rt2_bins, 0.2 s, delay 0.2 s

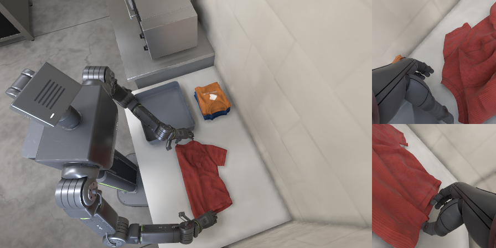R 492 -292 35, 13 6 -99, 89 44 14, 37, tips 13 14 104, 17 64 106, 3 64 105, -11 65 102, -23 66 91. L 380 112 71, 2 1 -100, -97 -25 -2, 81, tips 12 10 103, 18 -89 104, 4 -89 105, -11 -90 102, -24 -88 86. Base. Camera 441 -277 1208, -4 40 -92, 100 -1 -5

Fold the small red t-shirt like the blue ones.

0 135 131 145 126 131 124 136 128 128 128 128 128 128 128 128 128 128 128 128 128 128 128 142 119 140 129 126 117 66 128 122 128 128 134 128 128 134 129 128 133 128 129 132 130 128 128 128
